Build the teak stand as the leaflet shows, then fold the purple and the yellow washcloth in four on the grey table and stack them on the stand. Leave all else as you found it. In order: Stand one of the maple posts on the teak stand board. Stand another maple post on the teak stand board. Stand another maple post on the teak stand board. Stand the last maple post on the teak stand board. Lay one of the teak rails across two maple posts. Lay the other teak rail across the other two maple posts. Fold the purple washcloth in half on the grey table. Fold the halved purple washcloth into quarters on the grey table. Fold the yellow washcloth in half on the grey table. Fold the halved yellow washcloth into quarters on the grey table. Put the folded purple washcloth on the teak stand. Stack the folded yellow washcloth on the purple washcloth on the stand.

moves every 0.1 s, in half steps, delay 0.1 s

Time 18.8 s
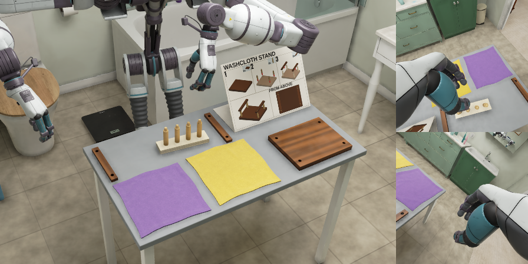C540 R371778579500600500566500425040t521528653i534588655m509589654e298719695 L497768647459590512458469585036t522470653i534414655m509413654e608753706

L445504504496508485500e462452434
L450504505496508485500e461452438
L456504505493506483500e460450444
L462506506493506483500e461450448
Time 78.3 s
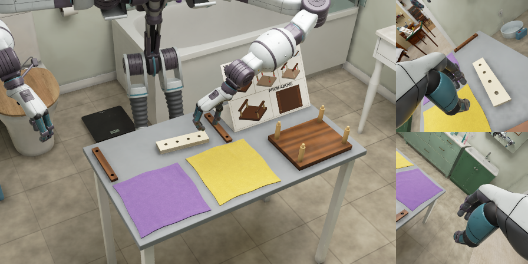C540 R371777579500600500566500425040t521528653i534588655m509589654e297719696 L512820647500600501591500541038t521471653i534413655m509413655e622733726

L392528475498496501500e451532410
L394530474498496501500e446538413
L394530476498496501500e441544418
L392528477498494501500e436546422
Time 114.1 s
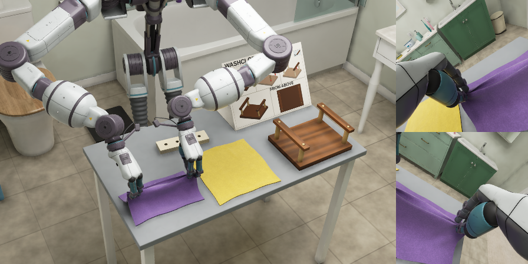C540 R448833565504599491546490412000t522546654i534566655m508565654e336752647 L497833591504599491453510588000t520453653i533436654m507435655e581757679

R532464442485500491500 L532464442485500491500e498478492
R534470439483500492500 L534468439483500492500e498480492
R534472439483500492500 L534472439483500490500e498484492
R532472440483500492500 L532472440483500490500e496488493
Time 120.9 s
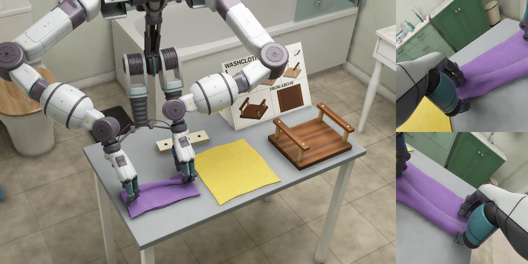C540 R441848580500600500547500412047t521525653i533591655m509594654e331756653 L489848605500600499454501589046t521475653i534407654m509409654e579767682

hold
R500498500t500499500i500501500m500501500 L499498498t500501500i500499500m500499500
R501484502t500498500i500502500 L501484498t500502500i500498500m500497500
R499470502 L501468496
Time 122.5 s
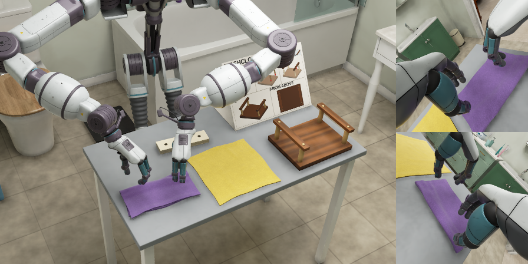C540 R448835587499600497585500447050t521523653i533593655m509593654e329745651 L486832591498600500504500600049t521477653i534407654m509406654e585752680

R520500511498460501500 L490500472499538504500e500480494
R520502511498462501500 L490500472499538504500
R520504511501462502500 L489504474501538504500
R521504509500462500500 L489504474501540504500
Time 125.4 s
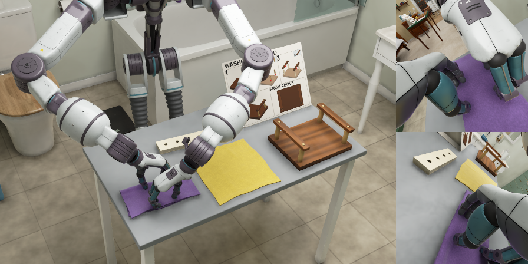C540 R464851593504600493589500546050t521523653i533593655m509593654e353758637 L474851574496600507588500547049t521477653i534407654m509407654e562762669

Lt500501500
Rt500504500i500496500m500497500 L500508500500500500500t500496500i500503500m500503500
Rt500505500i500495500m500496500 Lt500494500i500504500m500504500
Rm500496500 Li500504500
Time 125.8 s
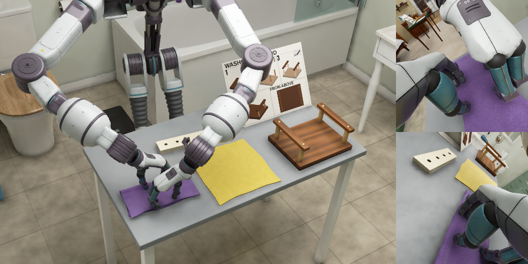C540 R464851593504600493589500546048t521524653i533592655m509592654e353759637 L474851574496600507588500547048t521476653i534408654m509408654e561762669

R498508499t501504500i500495500m500496500 Lt500495500i500504500m500504501
Rt501504500i500495500m500496500 Lt500495500i500504500m500504501
Ri500494500m500496500 Li500504501
Rt500504500i500494500m500496500 Lt500495500i500504500m500505500
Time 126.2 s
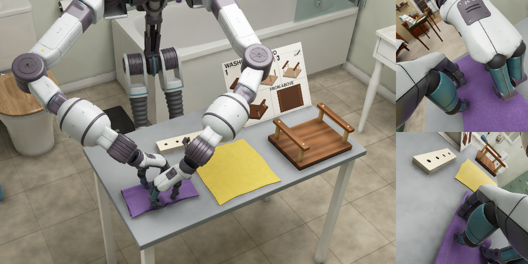C540 R465851593504600493589499546039t521528653i533588655m509587654e353759637 L474851574496600507588500547038t521471653i534413654m509412654e561763669

Rt500504500i500494500m500496500 Lt500495500i500505500m500505500
R498508499501498502500t500504500i500494499m500496500 Lt500495500i500506500m500505500
Rt500505500i500493499m500496500 Lt500495500i500505500m500504501
Rt500505500i500494500m500496500 Lt500494500i500506500m500504501
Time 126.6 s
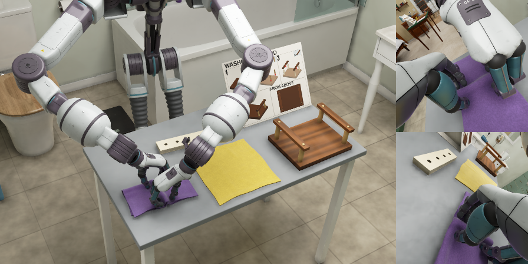C540 R464851593504600493588500547031t521531653i533582655m509582654e353759637 L474851574496600507588500547029t521467654i534418655m509417654e561763669

Rt501505500m500496500 Lt500494499i500506499m500505500
Rt501505500i500495500m500496500 Lt500494500i500506500m500505500
Rt500505500i500494500m500496501 Lt500494500i500506500m500505500
Rt500505500i500494500m500496501 Lt500495500i500505500m500504500
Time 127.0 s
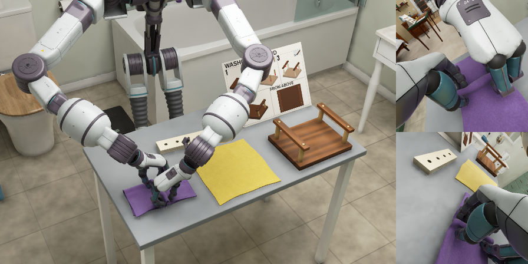C540 R464851593504600493588500547021t521536653i534577655m509578654e353759637 L474851574496600507588500547017t522462654i534424655m509423654e561763669

Rt500506500i500494500m500495500 Lt500493499i500506499m500505500
Rt500506499i500493499m500494499 Lt500493499i500506499m500505500
Rt500506499i500493499m500494499 Lt500493499i500506500
Rt501506500i500498500m500494500 Lt500499499i499505500m500505500
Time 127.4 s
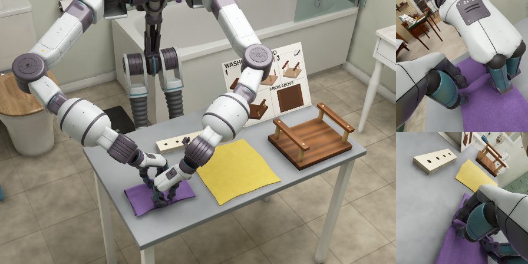C540 R465851593504600493588500547011t521540654i534571655m509573655e353759637 L474851574496600507588500547009t522458654i534429655m509428654e561762669

Rt501501500m500494500 Li499507499m500505500
Ri500500499m500494499 Li499503499m500502500
Rm499492499 Lt500487497i499506498m500503498
Rt501509498i499495499m499496498 Lt502477493i498510496m499507496
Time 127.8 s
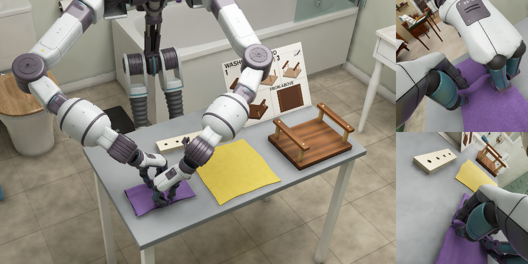C540 R465851593504600493588500547010t521540654i534571655m510569656e353759637 L474851574496600507588500547008t522460654i534432655m509431655e561762669

Rt502519495i498490498m499492496 Lt503470489i497514494m499510494
Rt503528491i497486496m499489493 Lt502472490
Rt504529490i497486495m499487493 L501508498
Rt504529489i497486494m498487493
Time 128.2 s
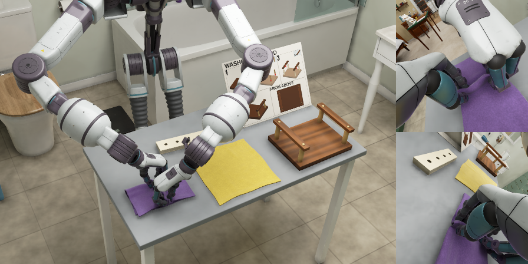C540 R465851593504600493588500547005t520542654i534568655m510567655e353759637 L474851574496600507588500547004t522456653i535433655m509431653e561763669

L502508499
hold
hold
R498490499499502502500 L502488499499500502500
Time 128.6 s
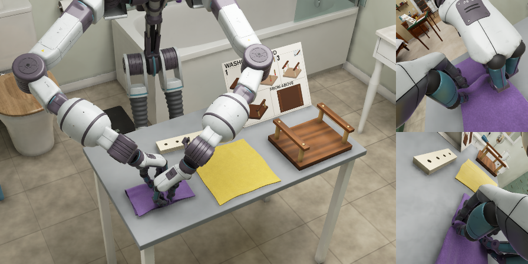C540 R465851593504600493588500547004t520543653i533568655m509568655e353759637 L474851574496600507588500547003t522456653i535433655m509431653e561763669

R498468499499502504500 L502466499497500505500
R500442500498500507500 L502440499495500505500
R502426499496500509500e493454489 L500424500494502508500e531468506
R498420499495500512500e493448489 L498418499494502510500e529468507
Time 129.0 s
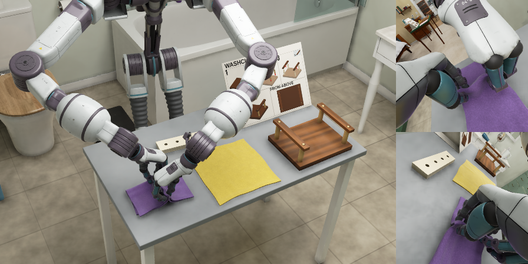C540 R464843593500600491588504546004t520543653i533567655m509567655e352755636 L474842574493600505588504547003t522456653i535432655m509431653e565760670

R488424495495500512500m499487493e492452492 L488424495495500512500e522478506
R469440483493500514500 L469440485494500516500e504496501
R452458474493500519500 L450456474493500519500
R439470466491500519500 L437470467491500519500
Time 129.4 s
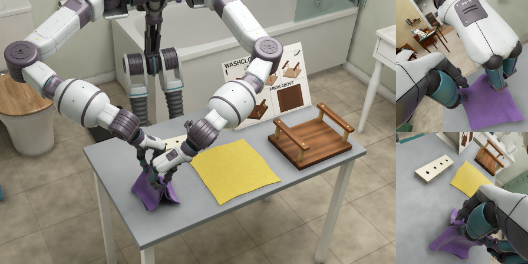C540 R460828590491599486588514546004t520543653i533567654m509567655e350745635 L470828572484599500588514546003t522455653i535432655m509431653e570755670

R434474464491500519500 L435476466489500520500t502474490
R433478466491500519500 L435480466489500520500
R435478466491500521500e486470504 L435480466489500520500e451530488
R435480466491500521500e488470503 L435480466489500520500
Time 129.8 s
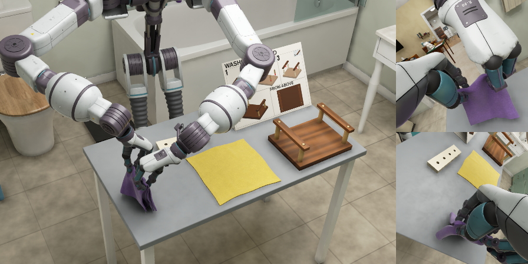C540 R445822583478595480585529544004t520543653i533567654m509567654e346739636 L455822565470595494585529544003t523455653i535432655m509431653e562762668

R439478466491500519500e487474506 L437482467490500517500
R450486474492500517500e491484504 L449490472491500515500m499511495
R463488479493500512500e494486502 L461490479492500510500
R481496491 L481496491
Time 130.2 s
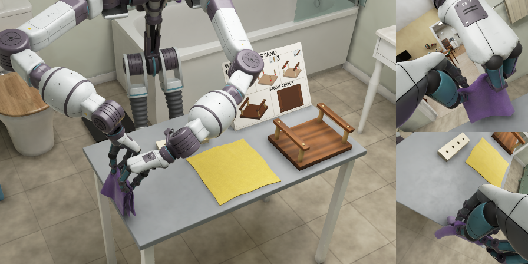C540 R433818576467591474581541542003t520543653i533566654m509566654e343734637 L443818558460591488581541542003t523455653i535432655m510430654e551767666

R493498498 L495500497499498502500
hold
R500500500501500502500
R501504502
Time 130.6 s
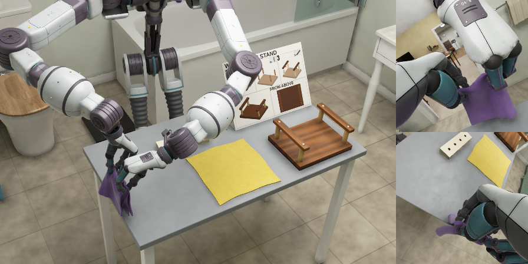C540 R432817575466590473580543542003t520543653i533566654m509566654e343733638 L441817557459590487580543542003t523455653i535431655m510430654e549768665

hold
L500500500
hold
R500502500
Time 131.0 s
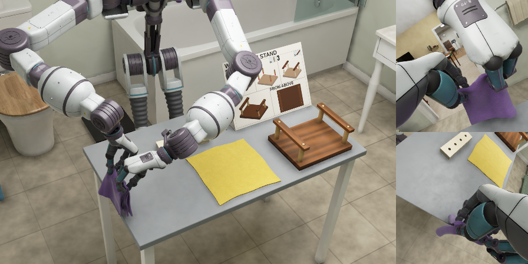C540 R432818575465590473580543542003t520543653i533566654m509566654e343733637 L441817557459590487580543542003t523455653i535432655m510430654e549768666

hold
hold
hold
hold
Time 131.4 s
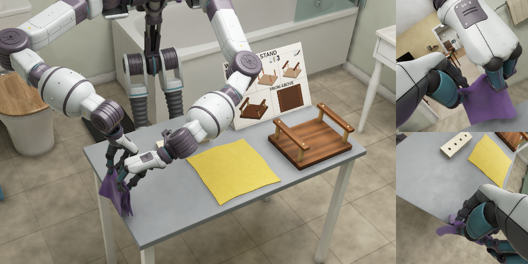C540 R432818575465590473580544542003t520543653i533566654m509566654e343734637 L441817557459590487580543542003t523455653i535432655m510430654e549768666

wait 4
R512510507 L512512507499502502500
R527520516 L526524514
R544534524498500501500 L543538522
R555538527 L552538525
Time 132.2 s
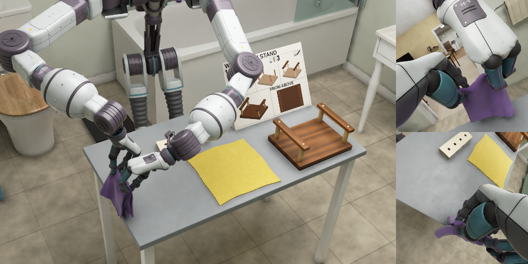C540 R435821577465590473580544542003t520543653i533566654m509566654e344735636 L444821559458590487580544541003t523455653i535431655m510430654e551771667

R560538532 L558538530
R561534534e535514483 L561538534e547520537
R561528534e537512482 L563530533e549514537
R561528535e537514482 L563528533e548516539
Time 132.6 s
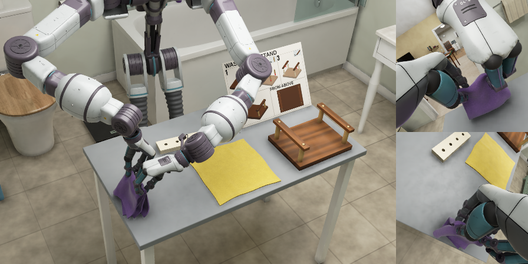C540 R448828584465589473580544541003t520543653i533566654m509566654e351739633 L457828565458590486580544541003t523455653i535432655m510430654e560776675

R562532537e539520481 L563532535e546522540
R565528534e541518483 L563530533e544518540
R562526531501500498500e541518485 L565528533e541514539
R560530532501500496500e540522487 L562530531501500498500
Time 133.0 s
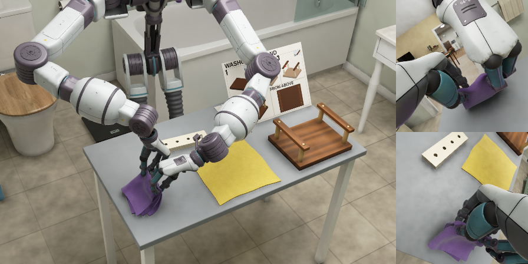C540 R461834591465590473580544541003t520543653i533566654m509566654e360742629 L470834572458590486580544541003t523455653i535432655m510430654e570780683

R558536532502498493500e537526490 L558536532505500495500
R558536532504498493500 L556534531506502492500
R555536529505500488500 L555538529506502490500
R551540528507500486500 L551540528507500488500
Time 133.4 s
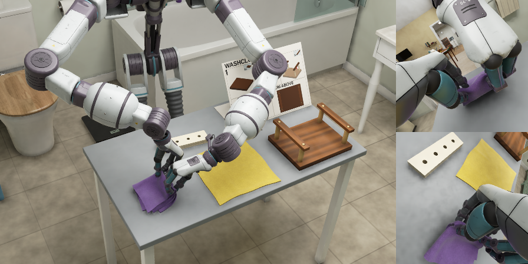C540 R474841597469592475581539543003t520543653i533566654m509566654e368747627 L482841579461592489582539542003t523455653i535432655m510430654e578781690

R539534521507500486500 L539534523507500488500
R526522514505500488500 L528520513507500488500
R512512507 L514512507
R503506503
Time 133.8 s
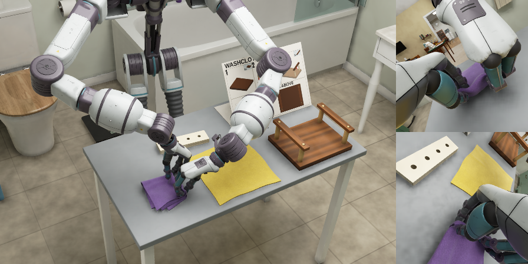C540 R481848601477595479584531544003t520543653i533567654m509567654e371754627 L491848583469595493584531544003t523455653i535432655m510431654e582779692

hold
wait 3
Rt504524491i498491496m499491495 Lt501478492i496511495m498508496
Rt503508496i500504499m500504498 Lt500494497i498498499m499496499
Rt502489500i500514501m500517500 Lt499513500i499485501m500483501
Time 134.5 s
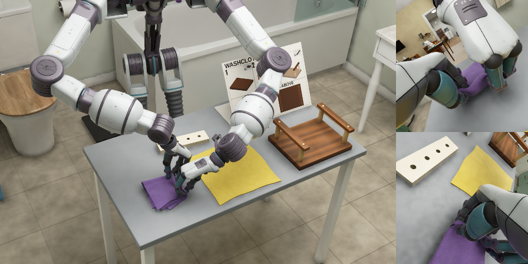C540 R482848602477595479584530544004t520543653i533567654m509567654e371754627 L491848583470595493584530544003t522455653i535432655m509431654e582779692

Rt502482500i500518500m500521500 Lt499520501i500481500m500481501
Rt501479501i500521500m500521501 Lt500522501i500482499m500481501
Rt500488501i500513500m500511501 Lt500512500i500489499m500491500
Rt500496500i500506500m500503500 Lt500504500i500496500m500497500
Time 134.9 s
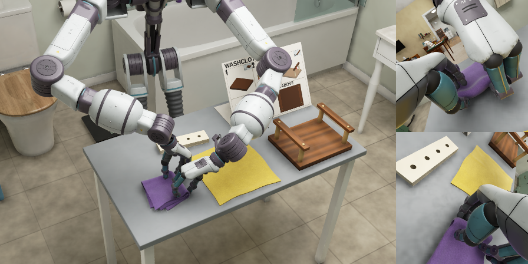C540 R482848602477595479584530544038t521528653i533585654m509588654e371754627 L491848583470595493585530544038t521472653i534414655m509412654e582779692

Rt500501500m500499500
Lt500499500m500501500
hold
R498492501t500498500i500502500m500502500 L502492501t500502500i500498500m500498500
R492476500 L507478502
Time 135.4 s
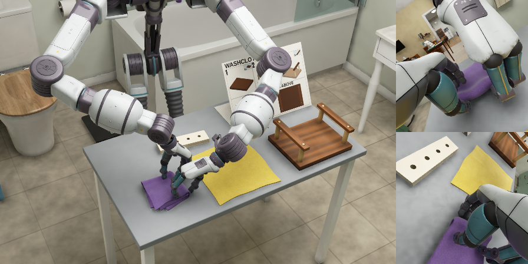C540 R482848602477595479584530544046t521525653i533591654m509591654e371754627 L491848583470595493585530544045t522475653i534409655m509409654e582779692

R487464497e481478499 L518460504i500498500e526472504
R487464497501502498500e482476501 L528450511500498500500
R491470498503510497500 L547450523501488498500
R497470497503518497500 L568460538503476495500
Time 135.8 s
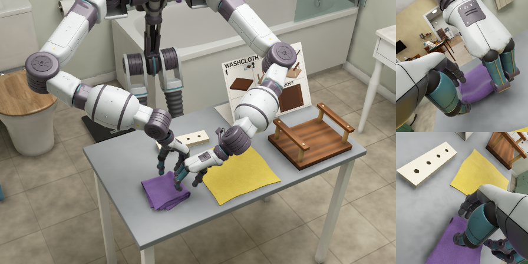C540 R479841601478595479585529543049t521523653i533593654m509593654e368751627 L495840584470595493584530545049t521477653i534407655m509407654e587774693

R504472499503528497500 L583472546502468493500
R510474497503534495500 L583482548503464495500e580438566
R512478499505538495500 L575490542503462495500e569436556
R512484499504538493500 L570498539504464493500
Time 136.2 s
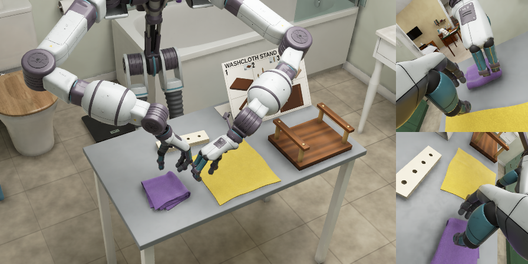C540 R480835601477596486593525525050t521523653i533593654m509593654e365749628 L512834593477596488572526565050t521477653i534407655m509407654e604762706

R514490498504538493500 L564504537506464492500
R516488498502538493500 L561502534505462495500
R519494501502538493500e495500503 L555508535505462495500
R521498503502538491500 L553510536507464494500
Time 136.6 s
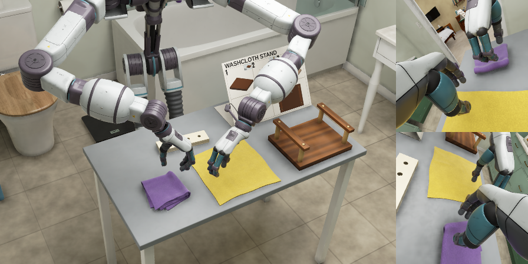C540 R483833601479598496598520498050t521523653i533593654m509593654e363749629 L526835601484598486553520582050t521477653i534407655m509407654e614754716

R523498500500538492500 L549506530507464494500
R523502500500540492500 L547510529507462494500
R525504502500540492500 L543512528507462494500
R530504502498538492500 L541508529505462495500
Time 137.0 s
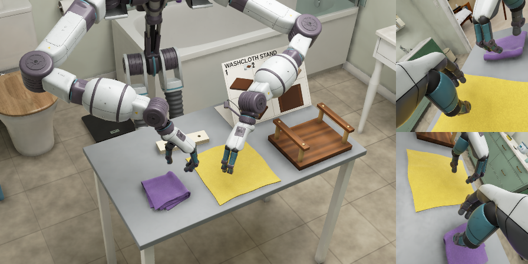C540 R488833602485599502594515471050t521523653i533593654m509593654e363751630 L536837607491599487530515594050t521477653i534407655m509407654e617759728

R534506503496538493500 L539508529505462495500
R535510507498538492500 L537510530507462496500
R537512507498538492500e525532500 L534512528507462496500
R538514504496538493500e531534500 L532512529507462496500
